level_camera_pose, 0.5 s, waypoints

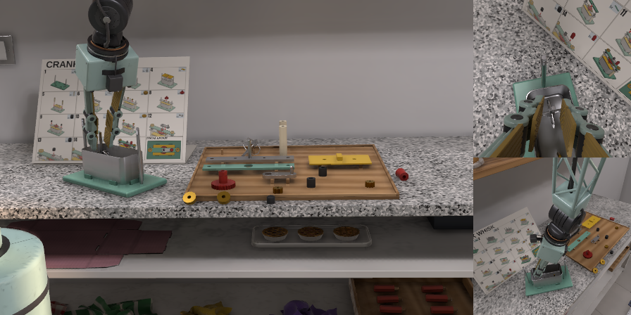R -340 381 1571, -21 91 36, 86 0 52, 27. Base. Camera 492, -1 27 96, 100 3 0
R415595643479591536586500552027 B500500500

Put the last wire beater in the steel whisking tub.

R423581646482592536590500544027
